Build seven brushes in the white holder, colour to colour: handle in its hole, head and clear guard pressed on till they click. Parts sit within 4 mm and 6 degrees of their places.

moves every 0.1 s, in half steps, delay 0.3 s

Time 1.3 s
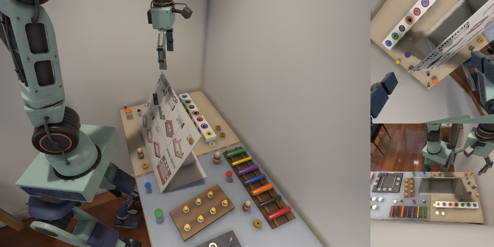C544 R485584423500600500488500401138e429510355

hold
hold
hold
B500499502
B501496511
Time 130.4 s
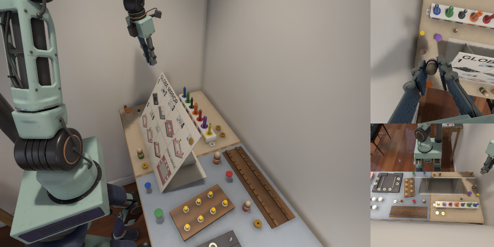C544 R469601456513599511565500424022e424517368

R557548530501514498500
R555566534501508498500
R554574538
R554580538
R554580536502500500500
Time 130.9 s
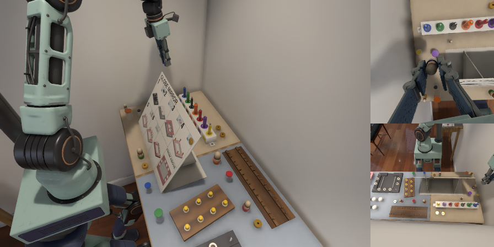C544 R483610463515599509553499415022e430527381

R552578537
R545574532
R537566526
R525548517502502500500
R513530509
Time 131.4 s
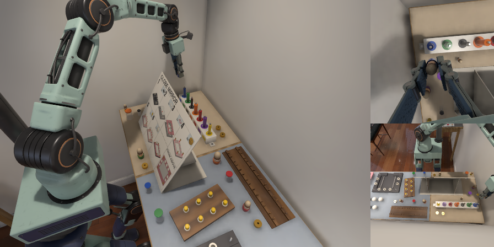C544 R497632473514599508553499415022e441544395

R505514503
hold
hold
hold
hold
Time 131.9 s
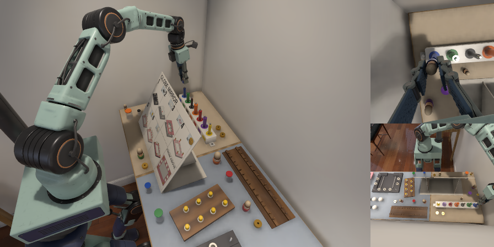C544 R501640475515599509552500414022e444549398

R500506500
R500512500
R502522500
R501530498
R501530498
R500524500
R500520500
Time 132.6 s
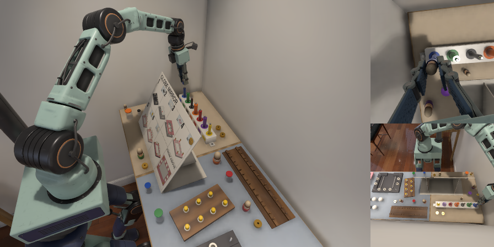C544 R501643475515599509552500414022e444551399

R500520500
R500522500
R500520498
R498518499
hold
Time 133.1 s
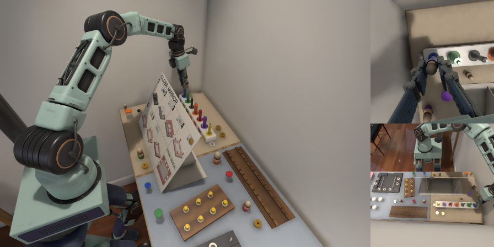C544 R501648475515598509552500414022e444552399

hold
R500508498
R500500498498500500512
hold
R500498500
